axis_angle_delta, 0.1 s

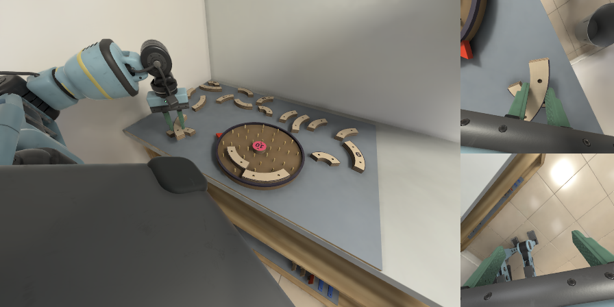R 376 -327 181, 0 0 -100, -17 -99 0, 110. L 328 523 80, 0 1 -100, -92 40 0, 27. Base. Head 52 47. Camera 205 63 407, 42 54 -73, 79 -62 0

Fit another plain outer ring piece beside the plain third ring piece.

right position: 0.0 0.0 0.0
left position: 1.6 -5.3 0.0; rotation: -0.09 -0.06 0.99 5.8; gripper: 2.6
